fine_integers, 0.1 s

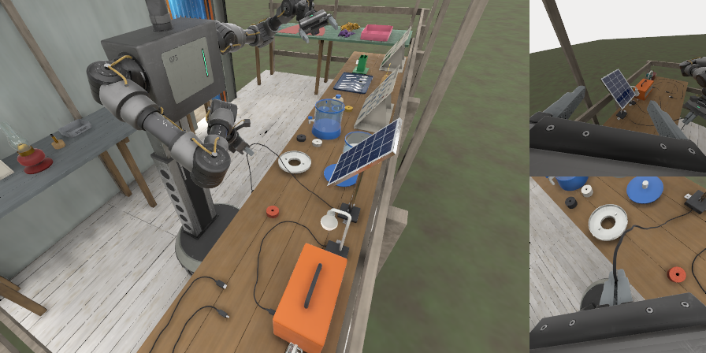R 324 45 990, 28 50 -82, 88 -47 1, 2. L 453 433 1370, 66 -73 -19, -74 -59 -32, 110. Camera 824 -646 1635, -39 62 -68, 87 50 -4
32435,4450,99046,-23499,-14069,-7444,239,45258,43287,136989,18375,-12176,17638,11000

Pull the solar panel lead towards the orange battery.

34693,2669,103461,-23771,-14228,-6884,0,45224,43213,137014,18368,-12191,17629,11000
